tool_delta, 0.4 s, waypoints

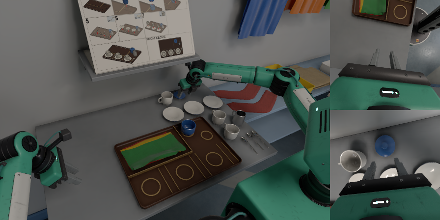R 161 719 973, -16 94 30, 88 0 47, 55. L -229 618 381, 43 87 23, 47 1 -88, 30. Base. Camera 774, 5 65 75, 100 -8 0

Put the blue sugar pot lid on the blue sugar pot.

R526506510500500500496 L500500500 B500500500
